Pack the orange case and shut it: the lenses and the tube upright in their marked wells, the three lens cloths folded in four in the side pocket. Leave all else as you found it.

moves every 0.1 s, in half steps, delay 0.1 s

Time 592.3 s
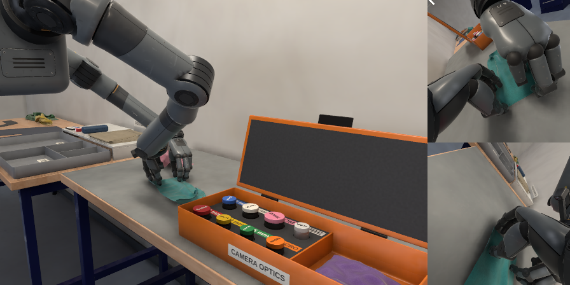C512 R453594534517597515450496587040t517518624i526575624m506575625r487540567e491507435 L471595544499600495450504587040t517482624i526425624m506425624r487459567e393503546

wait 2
R502504499t500505500i500496500m500495500 L502502499t500495500i500504500m500505500
R504504495 L502502496
R506504494t500505500i500496500m500495500 L503502493i500504500m500505500
R504504495t500505500i500496500m500495500 L503502493t500494500i500504500m500505500
R504504495t500505500i500496500m500495500 L506502494i500504500m500505500
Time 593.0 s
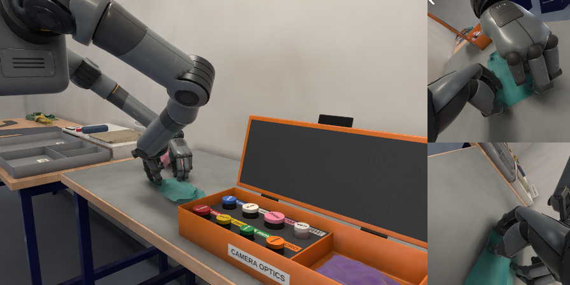C512 R454594533517597515450496587032t517522624i526571624m506570625r487540567e492507435 L471595543499600495450503587034t516480624i526429624m506430624r487459567e393503546

R504504495i500496500m500495500 L506502494t500494499i500504500m500505500
R504504495t500505500i500496500m500495500 L505504492t500493499i500504500m500505500
R504504495t500505500i500496500m500495500 L503502493i500504500m500505500
R504504495i500496500m500495500 L503502493i500504500m500505500
R506504494t501505500i500495500m500495500 L504502495t500496500i500504500m500505500
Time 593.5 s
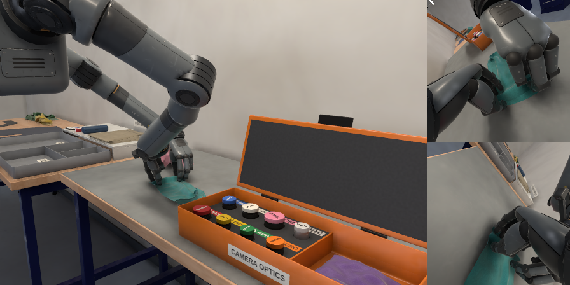C512 R454594532517597515450496587019t516528624i525565625m506561625r487540567e493507433 L472595542499600495450504587020t516473623i525436624m506439625r487459567e394503545

R506504494t501506500i499495500m500495500 L506502494t500496500i500504500m500505500
R506504494i499493500m500495500 L505502492t500495500i500504500m500505500
R506504491t500505500i499492499m500494500 L505502492t500494500i500504500m500505500
R508506490t500505500i499491499m500494500 L505502492t501494500i500504500m500505500
R507506493t500505500i499490499m500494500 L505502492t501493500i500504500m500505500
